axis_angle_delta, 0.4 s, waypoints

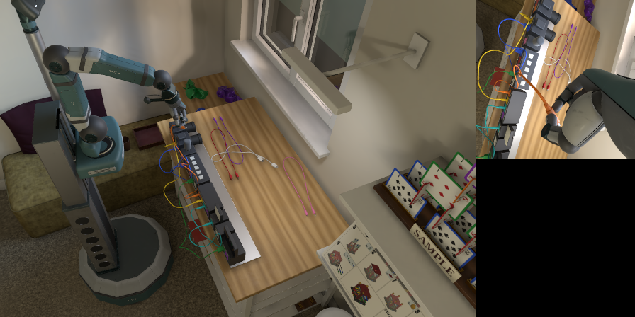R 419 -92 1250, 8 -61 -79, 47 72 -51, 2, tips 19 33 108, 19 54 109, 6 45 63. Base. Camera 282 -1234 2351, 21 63 -75, 96 -28 4

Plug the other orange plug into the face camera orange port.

position: -0.3 -0.2 9.0; rotation: -0.29 -0.95 -0.14 1.5; gripper: 0.0; thumb: -0.1 1.4 -0.9; index: 0.4 -1.6 -1.2; middle: 0.0 0.0 0.0
base: 0.0 0.0 0.0
